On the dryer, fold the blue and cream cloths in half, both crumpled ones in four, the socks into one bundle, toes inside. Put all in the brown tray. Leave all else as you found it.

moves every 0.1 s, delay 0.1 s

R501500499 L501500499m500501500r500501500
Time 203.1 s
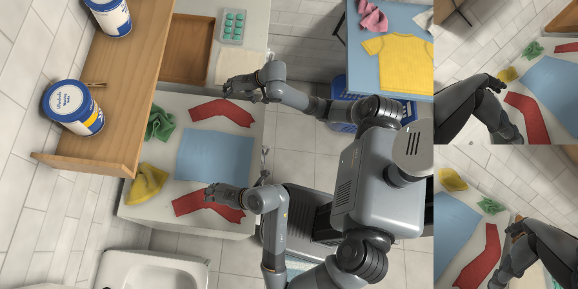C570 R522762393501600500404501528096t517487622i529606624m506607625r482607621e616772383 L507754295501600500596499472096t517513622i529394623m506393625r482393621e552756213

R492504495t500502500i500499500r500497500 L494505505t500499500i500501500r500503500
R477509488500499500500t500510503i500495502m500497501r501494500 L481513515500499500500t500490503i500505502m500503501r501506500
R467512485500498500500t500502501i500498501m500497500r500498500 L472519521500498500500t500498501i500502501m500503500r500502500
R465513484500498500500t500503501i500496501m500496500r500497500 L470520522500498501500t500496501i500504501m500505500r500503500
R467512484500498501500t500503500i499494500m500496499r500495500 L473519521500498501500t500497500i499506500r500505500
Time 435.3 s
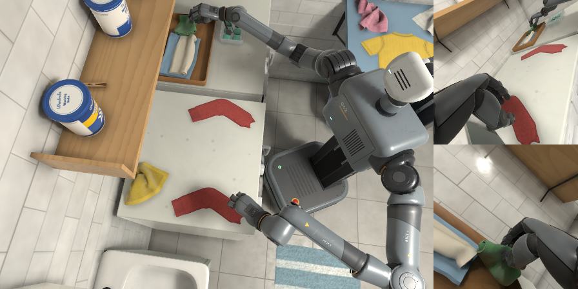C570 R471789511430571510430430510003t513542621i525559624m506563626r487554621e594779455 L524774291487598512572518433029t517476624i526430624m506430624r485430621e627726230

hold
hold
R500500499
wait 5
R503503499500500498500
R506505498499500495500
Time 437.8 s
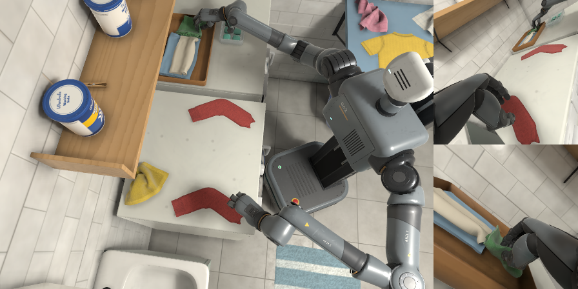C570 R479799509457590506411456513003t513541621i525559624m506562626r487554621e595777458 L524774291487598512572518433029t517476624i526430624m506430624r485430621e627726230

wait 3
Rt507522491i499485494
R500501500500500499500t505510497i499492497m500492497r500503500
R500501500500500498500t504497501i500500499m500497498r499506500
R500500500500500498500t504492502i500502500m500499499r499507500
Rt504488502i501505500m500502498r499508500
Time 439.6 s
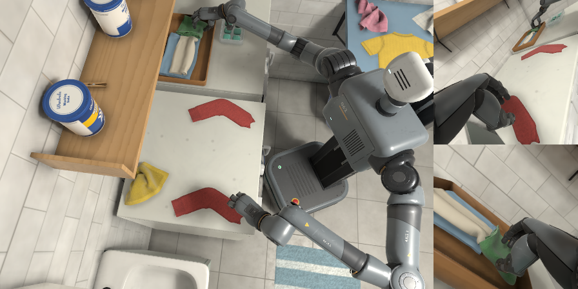C570 R480796509463593505408463513036t517521624i526573625m506573624r485573621e594775460 L524774291487598512572518433029t517476624i526430624m506430624r485430621e627726230

R507487499
R507485499
R505484499500500499500m500499500r500499500
R502483499499503496500
R499482499497505492500t500502500
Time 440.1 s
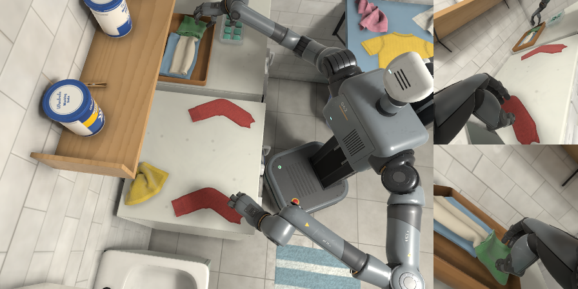C570 R483788509464593505408464514036t517521624i526573625m506573625r485573621e597774462 L524773291487598512572518433029t517476624i526430624m506430624r485430621e627726230

R497481498497506490500t500501500i500499500m500499500
R497480498497507490500i500499500r500499500
R497479498497507490500t500504500i500498500m500498500
R497478498497506490500t500501500r500499500
R497476498497506491500t500504500i500498500
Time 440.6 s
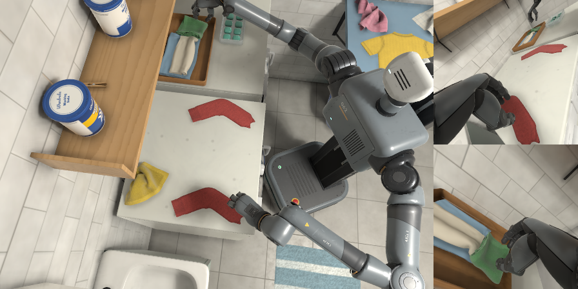C570 R482777508482598504405482527032t517523624i526571625m506571625r485572621e591766466 L524774291487598512572518433029t517476624i526430624m506430624r485430621e627726230

R497476497498507491500t499500500i500501500r500499500
R496475496498507490500t500499500i500499500
R496475496497506491500t500499500
R498484498498504494500
R500495500
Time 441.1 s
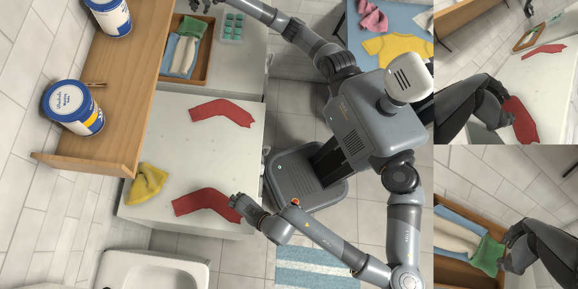C570 R481764506499600500408500539030t517524624i526570625m506570625r485571621e581753468 L524774291487598512572518433029t517476624i526430624m506430624r485430621e627726230

hold
R500501500
R500501496
R501501479500497501500
R502501461500495501500
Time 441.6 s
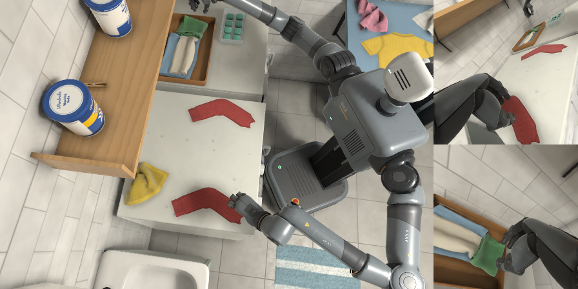C570 R481763505500600500408500539030t517524624i526570625m506570625r485571621e580752469 L524773291487598512572518433029t517476624i526430624m506430624r485430621e627726230

R502501452500495500500
R502502451500495500500
R501502451500495501500
R501501452500495501500
R501501453500495500500
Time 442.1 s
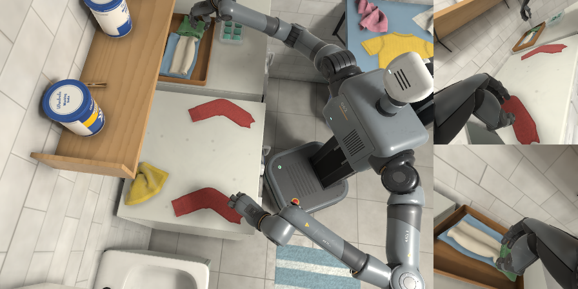C570 R482763479498600501405498530030t517524624i526570625m506570625r485571621e583760466 L524774291487598512572518433029t517476624i526430624m506430624r485430621e627726230

R501501454500495500500
R500501453499494500500
R499501454499494500500
R498502455500495501500
R497502456500495501500
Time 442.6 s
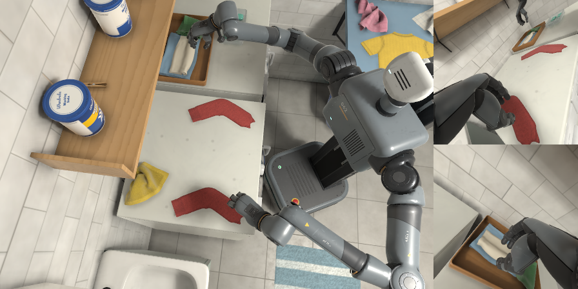C570 R481763454498600501402497520030t517524624i526570625m506570625r485571621e582764464 L524773291487598512572518433029t517476624i526430624m506430624r485430621e627726230

R497501457500495501500
R496501458500495500500
R494501458499494500500
R493501459499494501500
R492501460500495501500
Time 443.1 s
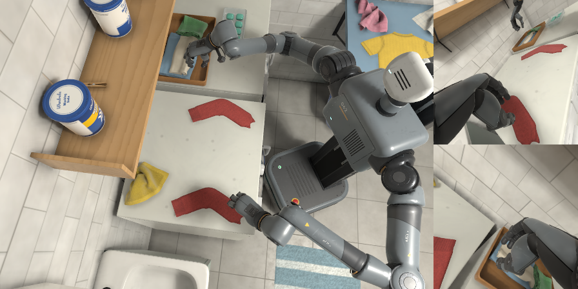C570 R479763431496600501401496510030t517524624i526570625m506570625r485571621e576764460 L524774291487598512572518433029t517476624i526430624m506430624r485430621e627726230

R491501460500495501500
R490501461500495500500
R488502461499495500500
R487503460499496500500
R487504459500496500500
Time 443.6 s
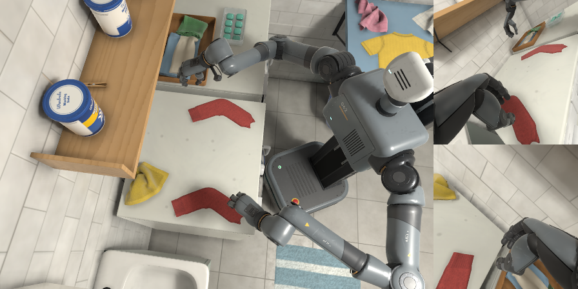C570 R473764409496600500400496501030t517524624i526570625m506570625r485571621e566763454 L524774291487598512572518433029t517476624i526430624m506430624r485430621e627726230

R487504458500495500500
R487505458499495501500m500499500r500499500
R486506457499496501500
R486507457500496500500
R485507457500495500500
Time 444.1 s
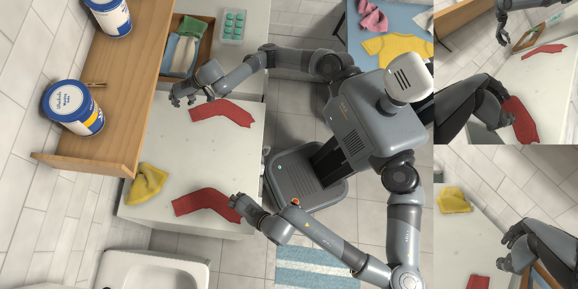C570 R466766387495600500400495493030t517524624i526570625m506570625r485570621e554762443 L524773291487598512572518433029t517476624i526430624m506430624r485430621e627726230

R485508457499495501500
R486509459499496501500
R486509459500496500500
R486509461500496500500
R486510461499496501500
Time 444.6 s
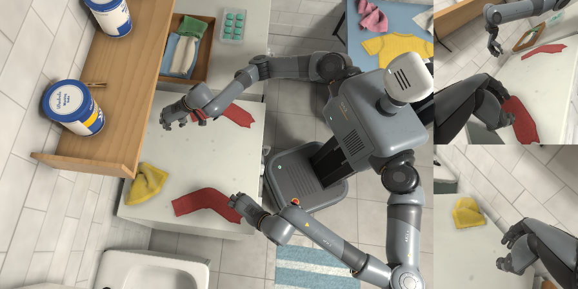C570 R458770364496600500401496485030t517524624i526570625m506569625r485570621e545760427 L524773291487598512572518433029t517476624i526430624m506430624r485430621e627726230

R487511464499495501500
R487511465500495500500
R488511468500496500500
R488511469499496501500
R488512472499496501500
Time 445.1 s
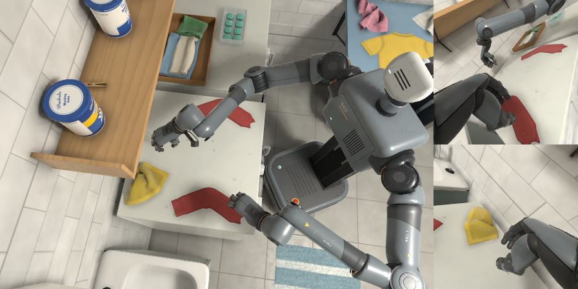C570 R451775344496600499403496477030t517524624i526570625m506569625r485570621e539757411 L524774291487598512572518433029t517476624i526430624m506430624r485430621e627726230

R489512475500496500500t500501500
R491512478500495500500i500499500
R492512480499495501500
R492512484499496501500
R493513488500496500500
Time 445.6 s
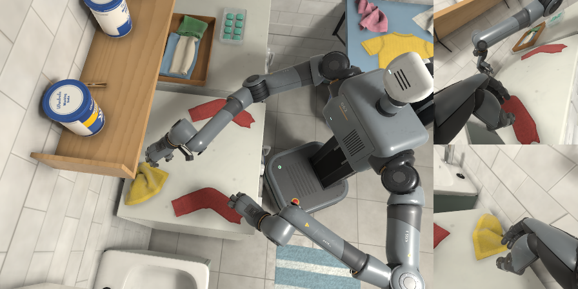C570 R445781332496600499405495468029t517524624i526569625m506569625r485570621e538753399 L524774291487598512572518433029t517476624i526430624m506430624r485430621e627726230

R494514490
R494515492
R494516493
R494518494
R495519496
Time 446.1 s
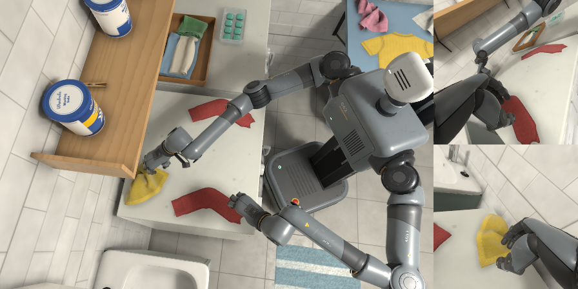C570 R442789327496600499406496466028t517524624i526569625m506569625r485570621e538751391 L524774291487598512572518433029t517476624i526430624m506430624r485430621e627726230

R496519498
R497512500
R499505500
hold
hold
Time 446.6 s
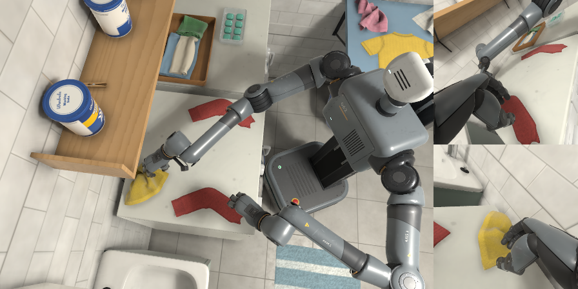C570 R440795326496600499406496466028t517524624i526569625m506569625r485570621e539751387 L524774291487598512572518433029t517476624i526430624m506430624r485430621e627726230

R500504499
R500509499
R500511498
R500511499
R500510498
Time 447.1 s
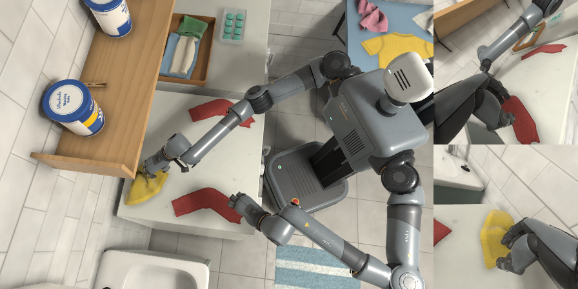C570 R440798325496600499406496466028t517524624i526569625m506569625r485570621e539751386 L524774291487598512572518433029t517476624i526430624m506430624r485430621e627726230

R501511499
R501510498
R500511499
R500510498
R500510498
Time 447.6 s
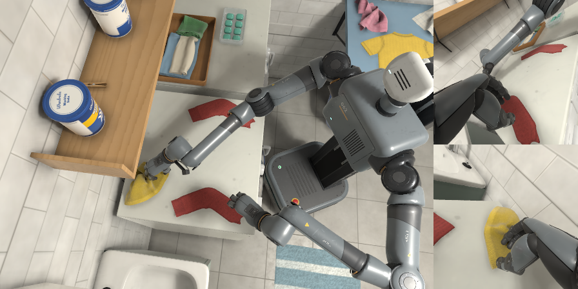C570 R440803324496600499406496466028t517524624i526569625m506569625r485570621e540752383 L524774291487598512572518433029t517476624i526430624m506430624r485430621e627726230

hold
hold
hold
R500504500500500501500t500502500i500498500m500497500r500497500
Rt501509498i500495499m500497499r501494500
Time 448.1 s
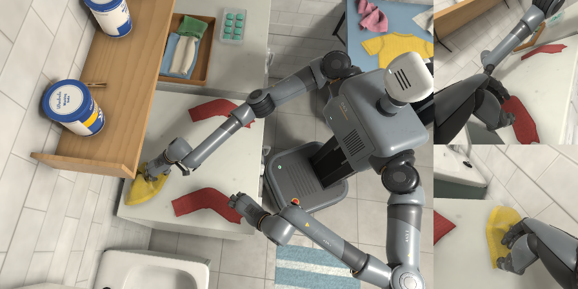C570 R440804324496600499406495465028t516525624i526569625m506569625r485570621e541751382 L524773291487598512572518433029t517476624i526430624m506430624r485430621e627726230

Rt502520494i499489497m500495498
R499504501499500501500t504530489i499484495m500492497r500496500
Rr500497500
Rt502514495i499491498m500494499r500497500
Ri499490497m500496499r500497500
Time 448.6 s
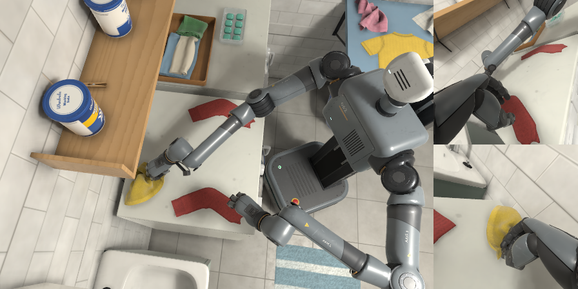C570 R440805324494600498406494465000t518549616i525557622m506560622r486563621e541753383 L523774291487598512572518433029t517476624i526430624m506430624r485430621e627726230

R501501500500500501500t501509497i499490497m500495500r500496500
Rt502509496i499489496m500495499r500496500
R500501500500500501500t502510496i499488496m500496500r500496500
Rt503510496i499487495m500496499r500496500
R500501500499500501500i499487495m500496499
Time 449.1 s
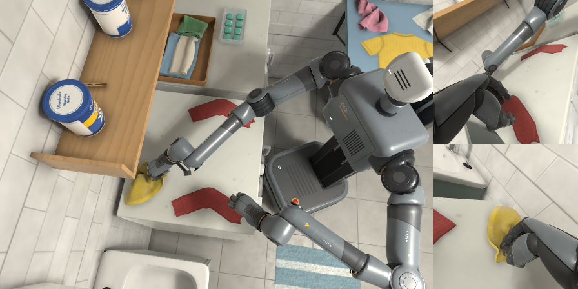C570 R440805324493600498407492465000t517551617i524557623m506556622r487557621e541754384 L524773291487598512572518433029t517476624i526430624m506430624r485430621e627726230

Rt503511495i499486495m500495499r500497500
Rt503512494i499485494
hold
Rt503513494i499485494m500495498r500498500
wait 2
Rt504514493i499484493m500495498
hold
R500502501
Rr500499500
hold
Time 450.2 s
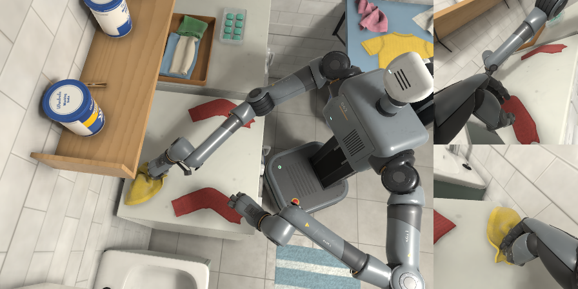C570 R440805324492600497407491465000t517551618i524556624m506554623r487552621e541755385 L524774291487598512572518433029t517476624i526430624m506430624r485430621e627726230

hold
R500497500
R500492500
R500490500
R500492500e497495504
R500494500t502507497i499488496m500497499r500502500e497496503
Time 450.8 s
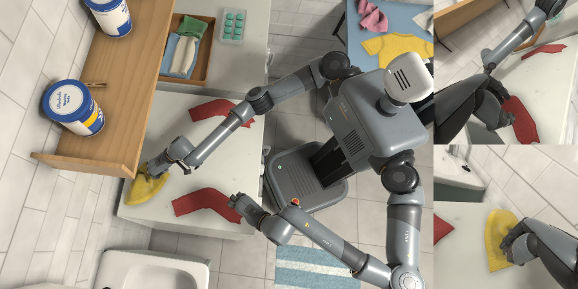C570 R440802324492600497407491466000t517552618i524556624m506554623r487551621e540754386 L524774291487598512572518433029t517476624i526430624m506430624r485430621e627726230

R500497500t501494503i500496499m500502501r499506500e498498502
R500498500t500480505i501506500m500509501r499507500
Rt500484505i500502500m500505501r499506500
R500499500t500482503i501507500m500509501r499508500
R500499500t500494501i500502500m500503500r500505500
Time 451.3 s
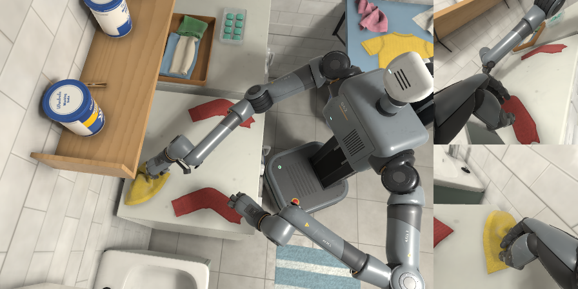C570 R440800324492600497407491466008t517536623i525560625m506560624r486559621e540753388 L524774291487598512572518433029t517476624i526430624m506430624r485430621e627726230

R500499500t500492500i501507500m500507500r499508500
Rt500491500i501509500m500508500r499509500
R500500500i501508500
hold
hold
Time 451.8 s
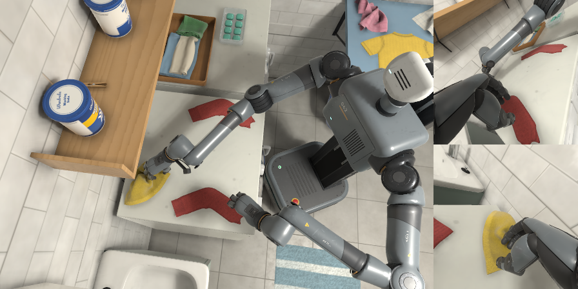C570 R440799324492600497407491465030t517524623i526570624m506570625r485571621e540753388 L524774291487598512572518433029t517476624i526430624m506430624r485430621e627726230

Rt500498500i500501500m500502500r500502500
Rt500496500i500504500m500504500r500504500
Rm500504500
hold
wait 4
R500505500501502499500
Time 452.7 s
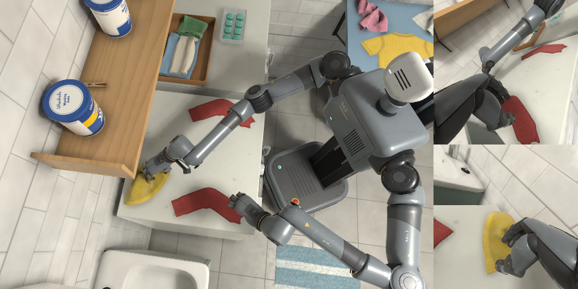C570 R440799324492600497407491465040t517519623i526575624m506575625r485575621e540753388 L524774291487598512572518433029t517476624i526430624m506430624r485430621e627726230

R500510500501504498500
R499511500501505498500
R499510500500505498500
R499508500
R500507500
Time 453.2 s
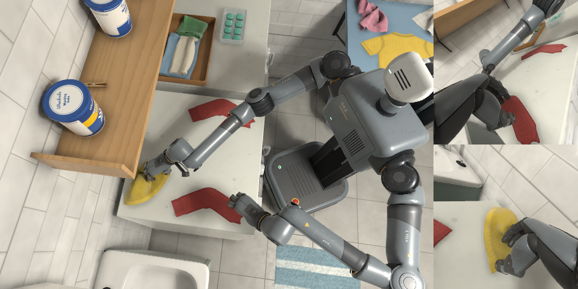C570 R440803324495600498404495472040t517519623i526575624m506575625r485575621e540752383 L524774291487598512572518433029t517476624i526430624m506430624r485430621e627726230

R500507500
R500507501
R500507501
R500508501
Rt500499501
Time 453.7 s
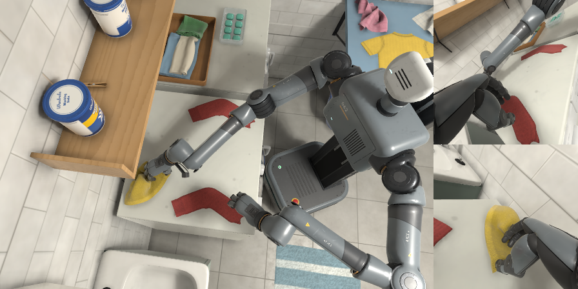C570 R440805324495600498404495472039t517520623i526575624m506575625r485575621e541751381 L524773291487598512572518433029t517476624i526430624m506430624r485430621e627726230

Rt500499501
hold
R499508501
hold
Rt500498500
R499508501501500499500t500501500i500498500m500498500r500498500
R499508501501500498500t500505500r500494500
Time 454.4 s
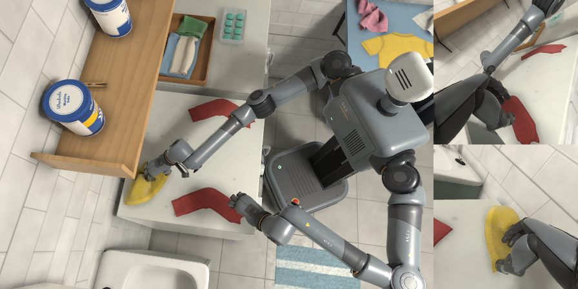C570 R440804324495600498404495472039t517520624i526575624m506575625r485575621e541751381 L524773291487598512572518433029t517476624i526430624m506430624r485430621e627726230

R499507500501500497500t501513498i500494499m500497499
Rt502524494i499488497m500494498
R499506501t503530490i499484496m500491497r500497500
R500505501500500501500t502523492i499486497m500491498r500497500
R500504501499500502500i499491498m500493499r500496500
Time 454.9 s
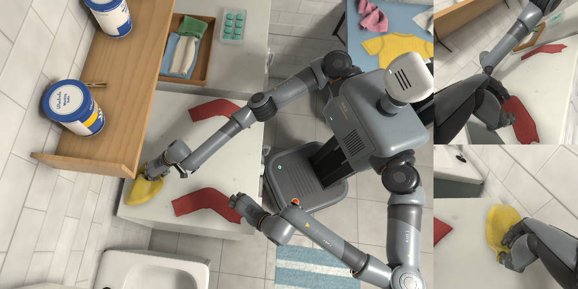C570 R440805324499600500404498472008t518541619i525563622m506568622r485569621e541748377 L524774291487598512572518433029t517476624i526430624m506430624r485430621e627726230

R501503501t501510496i499491498m500494500r500495500
R500503501500500501500t501511496i499490497m500495500r500495500
Ri499488497m500495500r500495500
R500504501500500501500i499489497r500496500
Rt501507498i499491498r500496500
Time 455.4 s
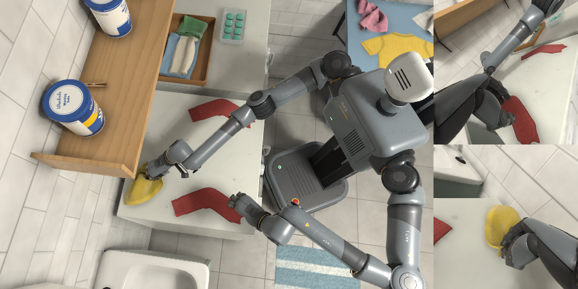C570 R440805324496600499404496472000t518545618i525561623m506561623r486562621e541750380 L524773291487598512572518433029t517476624i526430624m506430624r485430621e627726230

Rt501503500i499494499m500498500
R500504501t500499501i500496499m500499500
Rt500497502i500497500r500498500
Rm500499500
R501504501499500502500t501506498i499493498m500497500
R501505501499500504500t502516493i499488495m500494498r500499500
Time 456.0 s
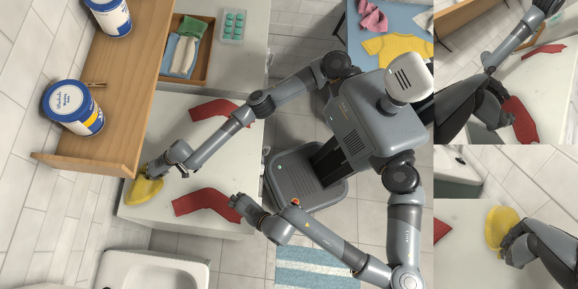C570 R440805324495600499404494472001t518543621i525560624m506560623r487557621e541751381 L524773291487598512572518433029t517476624i526430624m506430624r485430621e627726230

R501504502499500505500t503520490i499485494m500492497r500499500
R501504501499501504500
R501504501499501503500r500499500
R500504501499500501500t503520490i499485494
Rr500499500
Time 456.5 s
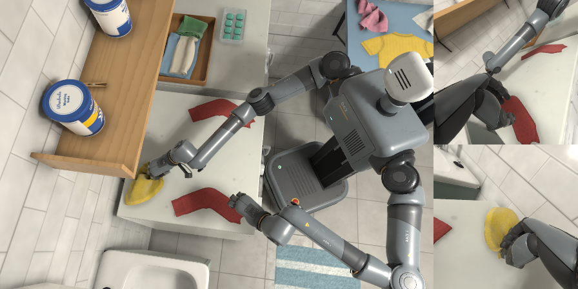C570 R440805324487599497405486473000t517544620i525559624m506558623r487556621e542757387 L524773291487598512572518433029t517476624i526430624m506430624r485430621e627726230

Rm500493497
Rr500499500
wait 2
R500497501501499499500
R501491501
R501486501500499498500i499485494
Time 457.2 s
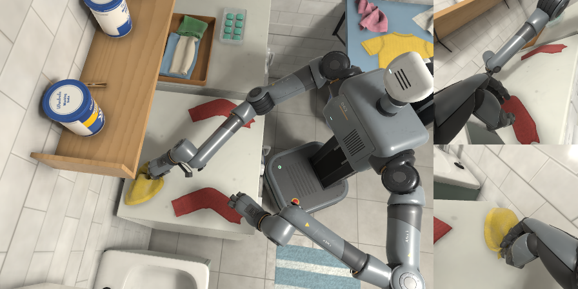C570 R440804324487599497405487472000t517544620i525559624m506558623r487555621e541757387 L524774291487598512572518433029t517476624i526430624m506430624r485430621e627726230

R502484501500498498500
R503481502
R504481502501498499500m500492497
R504480503501497498500
R505479504500496499500i499485494
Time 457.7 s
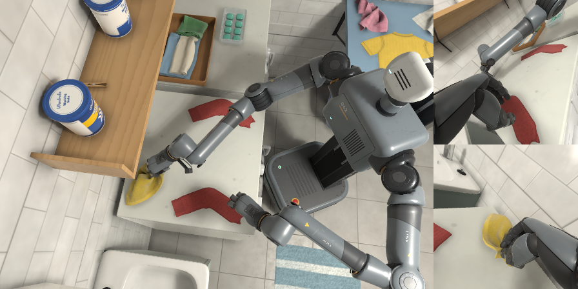C570 R442794325490599497406490469000t517544620i525558624m506558623r487555621e540755391 L524773291487598512572518433029t517476624i526430624m506430624r485430621e627726230

R508477505500496499500r500499500
R510475506500496500500t503521490i499484494
R511473507500496500500e496496518
R512473508500496499500
R513473508501496499500m500492497
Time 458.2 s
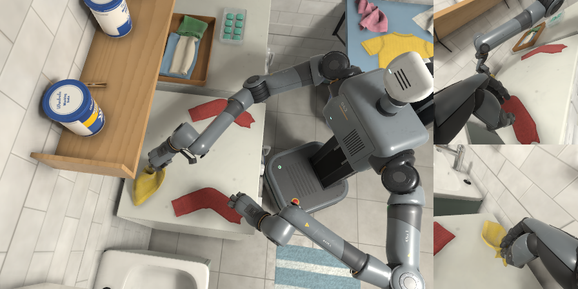C570 R446781328491600496408490462000t517544621i524558624m506558624r487554621e538754399 L524773291487598512572518433029t517476624i526430624m506430624r485430621e627726230

R514473508501496499500r500499500
R514473508500495499500t503522489i499484493
R515473508500495499500
R516473508500496499500
R517473508500496500500
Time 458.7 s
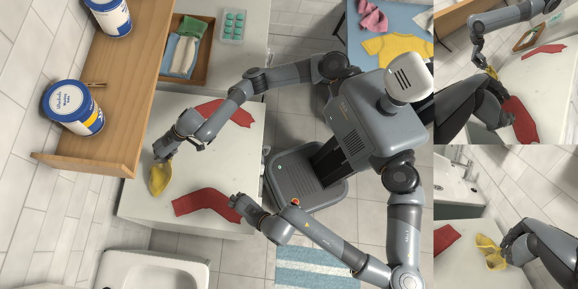C570 R454766332492600496412492454000t517544621i524558624m506558624r487553621e537752407 L524774291487598512572518433029t517476624i526430624m506430624r485430621e627726230

R519472508500496500500
R522471508500495499500
R525469509500495499500
R526468509500496500500
R527468508500496500500
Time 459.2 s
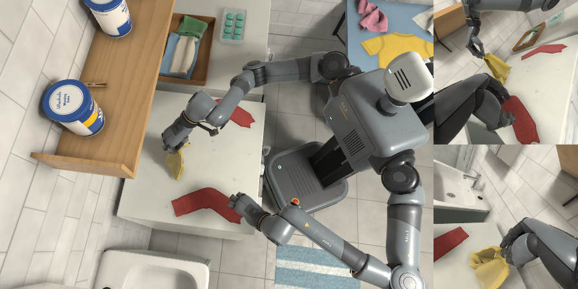C570 R466749337493600495416491447000t517545621i524558624m506558624r487553621e537751413 L524774291487598512572518433029t517476624i526430624m506430624r485430621e627726230

R527469508501496499500
R526470508501495499500e497488508
R525471508500495500500
R523475507500496500500
R521478506500496499500
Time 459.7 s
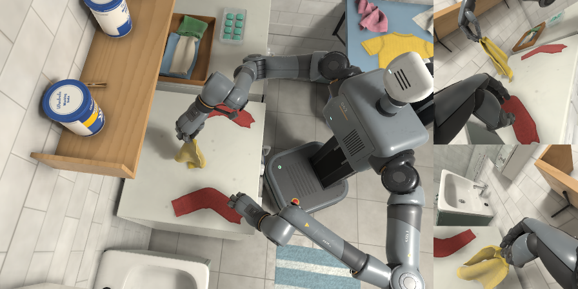C570 R480733342493600495420491441000t517545621i524558624m506557624r487553621e537746418 L524774291487598512572518433029t517476624i526430624m506430624r485430621e627726230

R518481505500495499500
R515484504500495500500
R510489503500496500500
R507494502500496499500
R503498501
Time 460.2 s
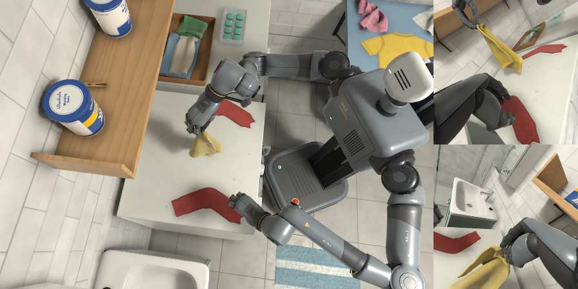C570 R488724344493600494425491434000t517545621i524558624m506557624r487553621e536743420 L524773291487598512572518433029t517476624i526430624m506430624r485430621e627726230

hold
Ri499483493
hold
Rm500492496
Rt503522489
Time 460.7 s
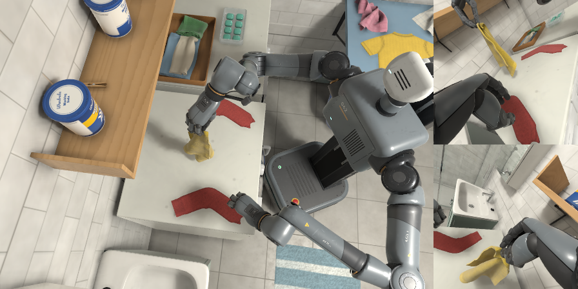C570 R488724344494600494426492433000t517545621i524558624m506557624r487553621e536743419 L524774291487598512572518433029t517476624i526430624m506430624r485430621e627726230

hold
hold
hold
Rm500491497
hold
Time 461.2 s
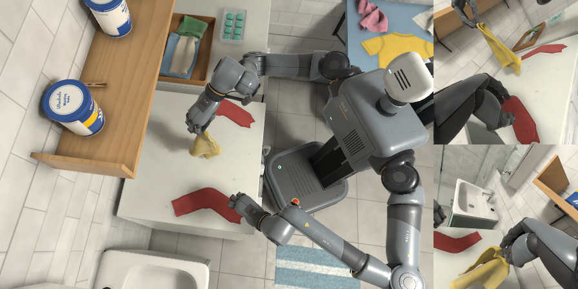C570 R488724344494600494426492433000t517545621i524558624m506557624r487553621e536743419 L524774291487598512572518433029t517476624i526430624m506430624r485430621e627726230

hold
Rr500499500
Rm500491496
hold
hold
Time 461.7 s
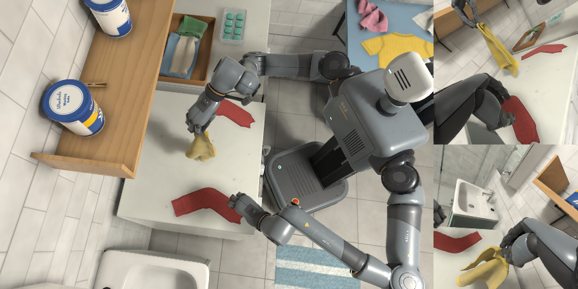C570 R488724344494600494426492433000t517544621i524558624m506557624r487552621e536743419 L524774291487598512572518433029t517476624i526430624m506430624r485430621e627726230

hold
hold
hold
hold
hold
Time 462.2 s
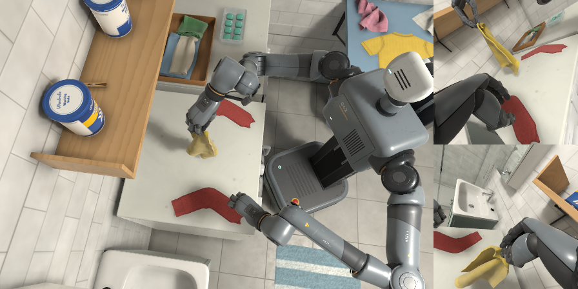C570 R488724344494600494426492433000t517544621i524558624m506557624r487552621e536743419 L524774291487598512572518433029t517476624i526430624m506430624r485430621e627726230

hold
hold
hold
hold
hold
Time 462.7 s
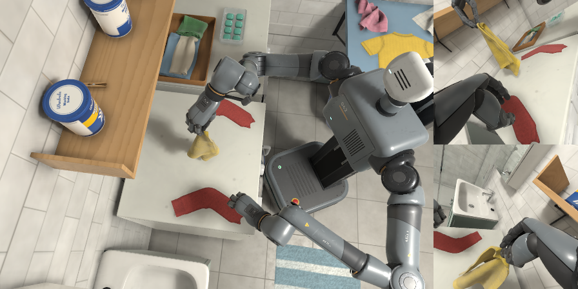C570 R488724344494600494426492433000t517544621i524558624m506557624r487552621e536743419 L524774291487598512572518433029t517476624i526430624m506430624r485430621e627726230

hold
hold
hold
hold
hold
